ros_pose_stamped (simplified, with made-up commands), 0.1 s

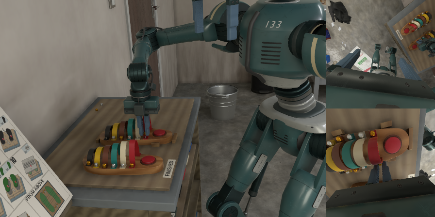R 426 -208 64, 0 0 -100, -77 64 0, 10. L 390 146 444, 0 0 -100, 0 -100 0, 110. Base. Camera 897 823 605, -43 -82 -38, -87 49 -7
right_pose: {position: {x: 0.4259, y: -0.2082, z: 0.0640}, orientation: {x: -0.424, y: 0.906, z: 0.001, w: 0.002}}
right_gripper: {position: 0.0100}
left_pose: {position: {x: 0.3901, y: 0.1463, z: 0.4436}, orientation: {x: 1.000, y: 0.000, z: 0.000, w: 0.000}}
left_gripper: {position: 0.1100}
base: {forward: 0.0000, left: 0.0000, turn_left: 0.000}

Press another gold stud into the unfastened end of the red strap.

right_pose: {position: {x: 0.4269, y: -0.2082, z: 0.0620}, orientation: {x: -0.424, y: 0.906, z: 0.001, w: 0.002}}
right_gripper: {position: 0.0000}
left_pose: {position: {x: 0.3904, y: 0.1465, z: 0.4433}, orientation: {x: 1.000, y: 0.000, z: 0.000, w: 0.000}}
base: {forward: 0.0001, left: 0.0001, turn_left: 0.000}
